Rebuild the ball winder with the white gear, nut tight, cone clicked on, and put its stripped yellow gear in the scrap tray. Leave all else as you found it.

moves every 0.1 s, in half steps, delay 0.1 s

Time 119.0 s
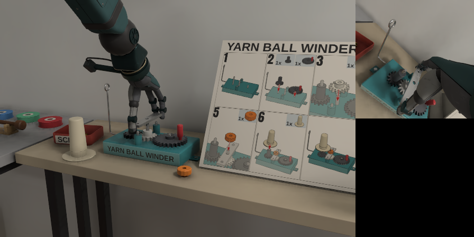C516 R480561461501600501542499591096t515485621i522610622m505607624e439457369

R500508500
R500508500
R500508500
R500510500
R501512498
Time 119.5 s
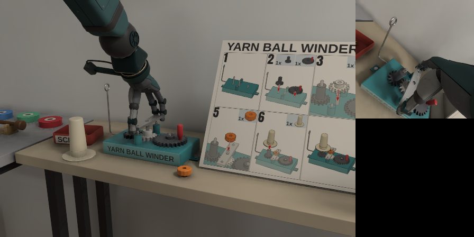C516 R480563461501600501542499591096t515485621i522610622m505607624e440458370

R501514498
R500512500
R500510500
R500510500
R500510500
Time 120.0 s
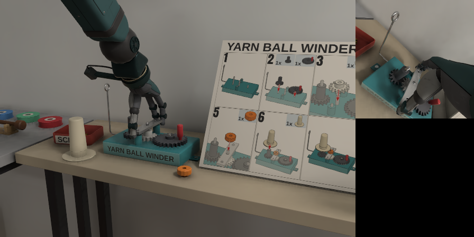C516 R480565461501600500542499591096t515485621i522610622m505607624e440459371

R500508500
hold
hold
hold
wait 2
Rt500502501i499495502m500497501
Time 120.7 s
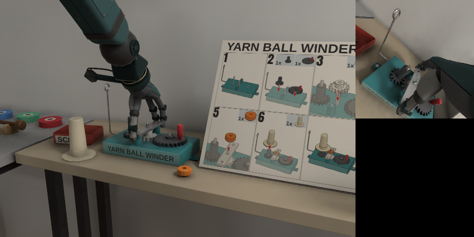C516 R480566461501600501542499591096t515485621i522610622m505607624e441459371

Rt499500500i500499500m500500501
R500500500t500498499i500502499m500502499
Rt500497498i500504497m500504497
R500498500t498497498i500504498m500504497
R500496500t500498499i500503498
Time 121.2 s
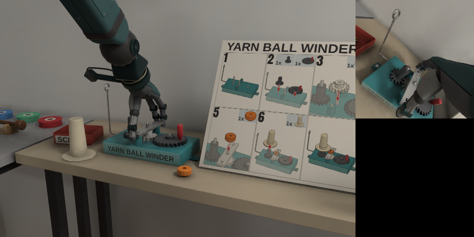C516 R480566461501600500542499591096t515481619i521613620m505611622e441459371

R500490500t500499499i500502499m500504498
R500484500t501499499
R500476500499500502500
R500470500t500499500
R500472500t500499500
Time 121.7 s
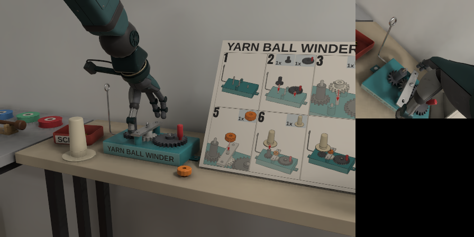C516 R479561461501600500543500590096t515480618i522615619m505615620e440458369

R500478500500500500500
hold
hold
R500502500
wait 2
Ri499498501m499493501
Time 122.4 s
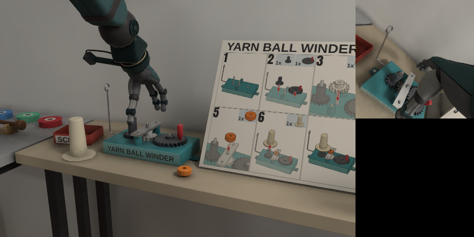C516 R479557461501600500543500590096t515479618i522615619m505615620e439456367

Rt500503502i497496502m499467499
Rt500506504i495493504m500442481
Rt500509505i495493504m502442460
Rt500506503m503466462
hold
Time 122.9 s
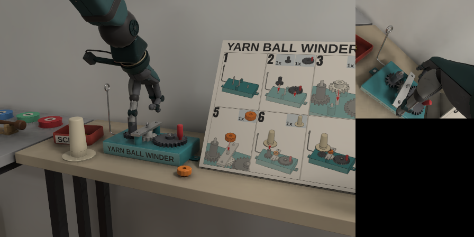C516 R479557461501600500543500590078t515486622i516608623m505550592e439456367

hold
Rm500498494
Rm500499495
hold
hold
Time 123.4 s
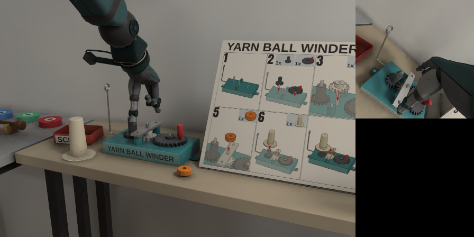C516 R479557461501600500543500590073t515487623i515606623m506544575e439456367

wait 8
R503490497t500505501i500491502
R508478490500502500500t500512502i500482502
R515474475500506500500t500513501i500484501
R523478463500508500500t500513500i500488500
R530486455500508500500t500510500i500488500
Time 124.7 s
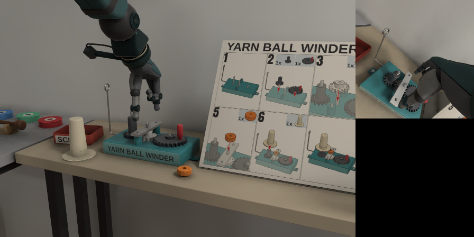C516 R481553458500600500544500590054t515498625i515590625m506544575e438454364

R531498451500510500500t500512500i500488500
R531504451500510500500t500513500i500489500
R533508452498510499500t500511500i500495500
R534514450498510499500t500499500
R531518451500510500500t500502499i500493499m500500498
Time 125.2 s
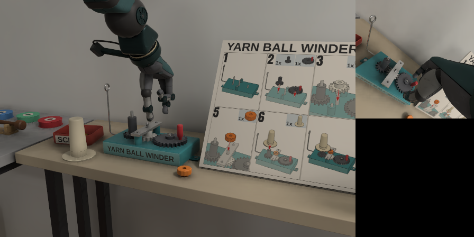C516 R489552446501600500552499585028t515516625i515574625m506544575e439451357

R530520453500510500500t500503500i500499500m500500499
R532524454500510500500m500500501
R530530455500510500500t500502500i500499500m500500501
R527532456500510500500t500502500i500501500
R526538460498508499500
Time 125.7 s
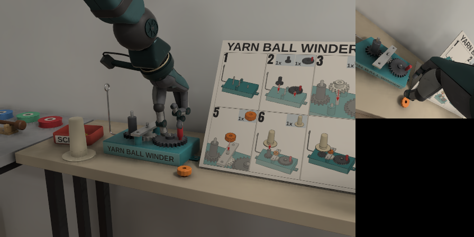C516 R497558432500600500561499579023t515519624i516572625m506544574e442450354

R524542466498508499500
R520546473500506500500
R513546479500506500500
R508536488
R504526495
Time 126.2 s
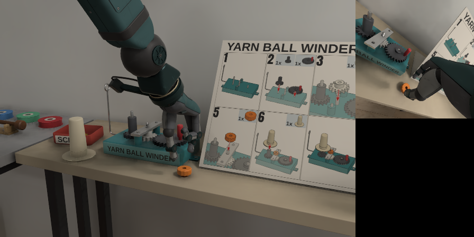C516 R501568426500600500565500576023t516520624i516573625m506544574e446452356

R503514499
hold
hold
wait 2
R500510500
R500518500
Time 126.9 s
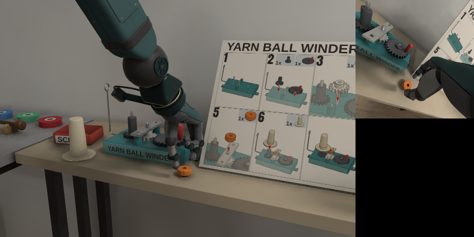C516 R502571425500600500566500576023t516520624i516573625m506544574e448454357

R502524501
R502522501
R500518500
R500512500
R500508500
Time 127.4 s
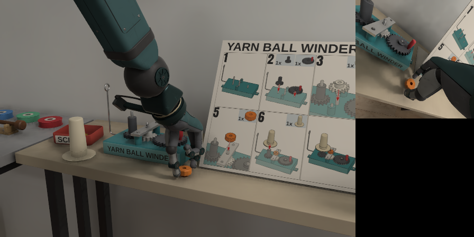C516 R502576425500600500566500576023t516521624i516573625m506544574e450456359

hold
hold
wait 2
Rt500505500i500496500
hold
Rt500505500i500496500
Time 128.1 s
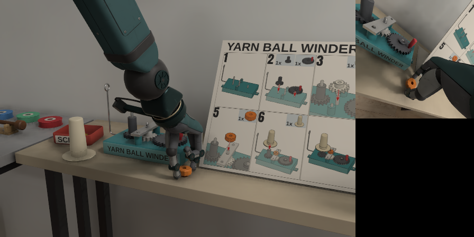C516 R502577425500600500566500576019t516523624i516571625m506544574e450456360

Rt499504500i499496500
Rt499504500i499496500
Rt500504500i500495500
Rt501503499i501497499
Rt501506498i501493498m500500498
Rt501510497i501490497m500500497
Rm500500497
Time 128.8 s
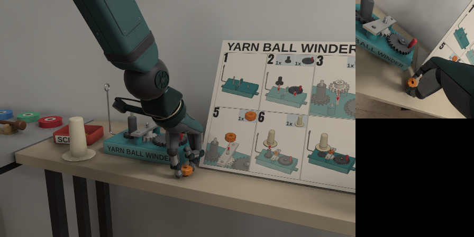C516 R502577425500600500566500576013t515527624i515567625m506544573e450456360

R499494502t500510498m500500497
R499482502m500500497
R496466505m500500497
R492450510500498500500
R486440523500494500500m500500497
